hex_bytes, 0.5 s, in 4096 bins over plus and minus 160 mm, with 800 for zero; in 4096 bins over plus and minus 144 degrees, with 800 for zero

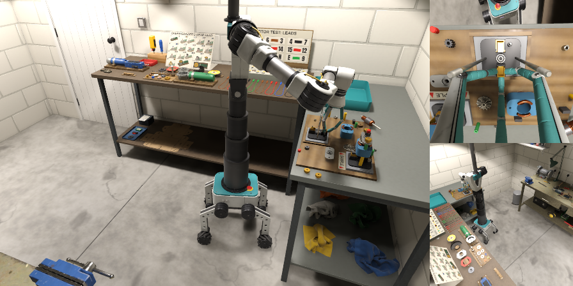R 560 756 1266, -9 100 4, 78 5 62, 14, tips 0 -16 199, 12 7 199, -9 5 198. Base. Camera 1658, -1 54 84, 100 2 0

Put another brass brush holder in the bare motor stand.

8047F57E6800800800E8680075F8298C587D84A7AF829814800800800
